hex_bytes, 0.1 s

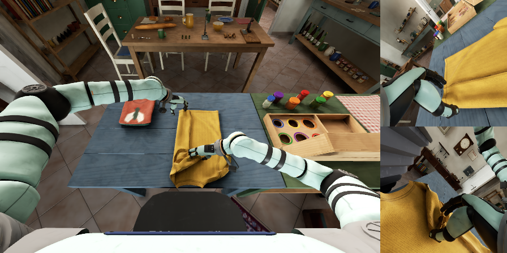R 37 552 208, -28 96 3, -95 -28 11, 44, tips 13 11 105, 18 67 105, 4 68 105. L -52 492 431, 0 100 1, -87 0 -50, 52, tips 12 -7 104, 18 -71 106, 3 -71 106. Base. Head 0 50. Camera 1394, 1 83 56, 100 -1 0

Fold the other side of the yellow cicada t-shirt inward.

8028047BF8257F482475B8008008008008008008008008008008008008008008005C3800800800800800800800800800800800800800800
